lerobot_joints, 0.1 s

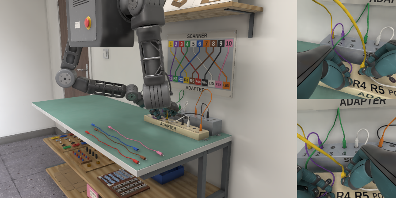R joints 0 11 -48 93 -22 -42 89, 432 59 62, 15 55 -82, 97 -26 1, 0, tips 15 37 124, 16 58 126, 7 45 63, -10 43 56. L joints -21 15 -26 106 -25 -37 88, 400 99 50, 28 -49 -82, -86 -51 1, 0, tips 15 -38 125, 16 -56 126, 6 -43 74, -10 -41 66. Torso joints 526. Base. Camera -510 -971 444, 60 77 -20, 79 -61 0
{"right_j1.pos": 0.1, "right_j2.pos": 10.9, "right_j3.pos": -47.9, "right_j4.pos": 92.5, "right_j5.pos": -22.1, "right_j6.pos": -41.8, "right_j7.pos": 89.2, "right_grip.pos": 0, "right_thumb_x.pos": 14.7, "right_thumb_y.pos": 37.3, "right_thumb_z.pos": 124.1, "right_index_x.pos": 15.8, "right_index_y.pos": 58.4, "right_index_z.pos": 126.4, "right_middle_x.pos": 7.0, "right_middle_y.pos": 45.1, "right_middle_z.pos": 63.2, "right_ring_x.pos": -10.0, "right_ring_y.pos": 42.7, "right_ring_z.pos": 56.4, "left_j1.pos": -21.2, "left_j2.pos": 14.9, "left_j3.pos": -26.5, "left_j4.pos": 105.5, "left_j5.pos": -25.4, "left_j6.pos": -37.3, "left_j7.pos": 87.9, "left_grip.pos": 0, "left_thumb_x.pos": 15.4, "left_thumb_y.pos": -38.1, "left_thumb_z.pos": 124.6, "left_index_x.pos": 16.3, "left_index_y.pos": -55.7, "left_index_z.pos": 125.9, "left_middle_x.pos": 6.3, "left_middle_y.pos": -43.4, "left_middle_z.pos": 74.1, "left_ring_x.pos": -10.2, "left_ring_y.pos": -40.6, "left_ring_z.pos": 66.5, "t1.pos": 526.3, "forward.pos": 0.0, "left.pos": 0.0, "turn_left.pos": 0.0}

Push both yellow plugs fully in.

{"right_j1.pos": 0.2, "right_j2.pos": 11.0, "right_j3.pos": -47.9, "right_j4.pos": 92.5, "right_j5.pos": -22.0, "right_j6.pos": -41.8, "right_j7.pos": 89.1, "right_grip.pos": 3, "right_thumb_x.pos": 14.1, "right_thumb_y.pos": 34.2, "right_thumb_z.pos": 124.1, "right_index_x.pos": 15.3, "right_index_y.pos": 61.4, "right_index_z.pos": 126.4, "right_middle_x.pos": 6.9, "right_middle_y.pos": 45.1, "right_middle_z.pos": 63.2, "right_ring_x.pos": -10.0, "right_ring_y.pos": 42.8, "right_ring_z.pos": 56.3, "left_j1.pos": -21.2, "left_j2.pos": 14.8, "left_j3.pos": -26.5, "left_j4.pos": 105.6, "left_j5.pos": -25.4, "left_j6.pos": -37.3, "left_j7.pos": 87.9, "left_grip.pos": 0, "left_thumb_x.pos": 15.1, "left_thumb_y.pos": -37.8, "left_thumb_z.pos": 124.4, "left_index_x.pos": 16.2, "left_index_y.pos": -56.0, "left_index_z.pos": 126.0, "left_middle_x.pos": 6.3, "left_middle_y.pos": -43.4, "left_middle_z.pos": 74.6, "left_ring_x.pos": -10.2, "left_ring_y.pos": -40.6, "left_ring_z.pos": 66.6, "t1.pos": 526.1, "forward.pos": -0.1, "left.pos": -0.2, "turn_left.pos": 0.0}
